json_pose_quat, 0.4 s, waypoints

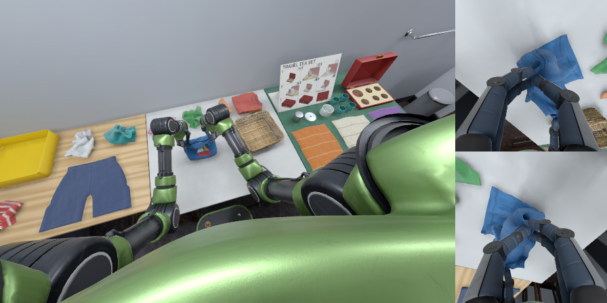R 545 -51 921, -8 -1 -100, -81 -58 7, 0, tips 0 -8 145, 12 4 147, -12 5 147. L 544 89 921, -8 0 -100, 81 -59 -6, 0, tips 0 8 145, 12 -4 146, -12 -5 147. Base. Camera 94 -17 1658, 42 -12 -90, -27 -96 0
{"right": {"position": [0.545, -0.051, 0.921], "rotation": [0.021, 0.890, -0.455, -0.034], "gripper": 0.000, "thumb": [0.000, -0.008, 0.145], "index": [0.012, 0.004, 0.147], "middle": [-0.012, 0.005, 0.147]}, "left": {"position": [0.544, 0.089, 0.921], "rotation": [0.018, -0.890, -0.454, 0.035], "gripper": 0.000, "thumb": [0.000, 0.008, 0.145], "index": [0.012, -0.004, 0.146], "middle": [-0.012, -0.005, 0.147]}, "base": [0.000, 0.000, 0.000]}

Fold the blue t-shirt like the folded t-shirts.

{"right": {"position": [0.587, -0.050, 0.877], "rotation": [0.045, 0.861, -0.502, -0.072], "thumb": [0.000, 0.020, 0.128], "index": [0.012, -0.020, 0.133], "middle": [-0.012, -0.017, 0.134]}, "left": {"position": [0.586, 0.090, 0.877], "rotation": [0.045, -0.862, -0.501, 0.072], "thumb": [0.000, -0.020, 0.128], "index": [0.012, 0.018, 0.134], "middle": [-0.012, 0.017, 0.135]}}
